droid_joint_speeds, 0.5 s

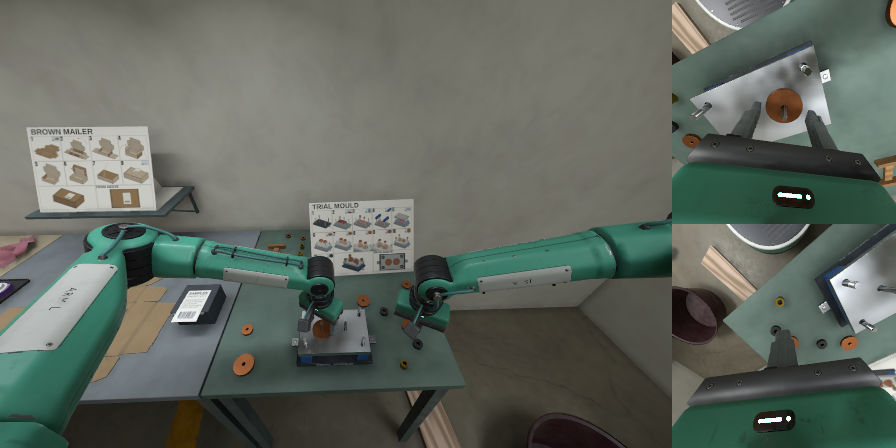R joints 102 46 -123 126 -98 66 -75, 443 -203 155, 0 -1 -100, 42 91 -1, 0. L joints 84 22 -108 106 79 -73 55, 494 35 104, 0 0 -100, 51 86 0, 66. Torso joints 713. Base. Camera 144 -2 719, 81 -1 -59, -1 -100 0

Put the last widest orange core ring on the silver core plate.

[0.00, 0.00, 0.00, 0.00, 0.00, 0.00, 0.00, 1.00, 0.17, 0.40, 0.04, 0.38, 0.07, -0.09, -0.06, 0.33, 0.002, 0.000, 0.000, 0.000]
